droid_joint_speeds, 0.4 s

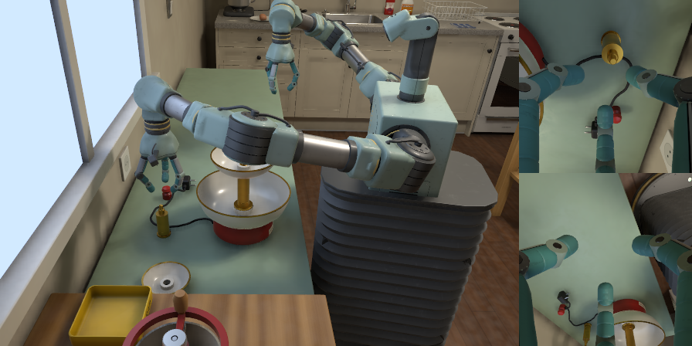R joints 121 57 -91 108 -117 138 47, 406 -305 264, 0 0 -100, -72 70 0, 59, tips 0 -38 146, 32 19 146, -33 19 146. L joints 106 26 -103 61 -112 113 40, 621 222 158, 0 0 -100, 73 69 0, 46, tips 0 31 146, 27 -16 147, -27 -16 146. Torso joints 261. Base. Camera 223 1095 733, 15 -85 -50, -98 -19 3

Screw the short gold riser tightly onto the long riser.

[0.00, 0.00, 0.00, 0.00, 0.00, 0.00, 0.00, 0.58, 0.000, 0.000, 0.000, 0.000, 0.000, 0.000, 0.000, 0.000, 0.000, -0.11, 0.02, 0.05, -0.02, -0.03, -0.09, 0.36, 0.68, 0.000, 0.000, 0.000, 0.000, 0.000, 0.000, 0.000, 0.000, 0.000, 0.000, 0.000, 0.000, 0.000]
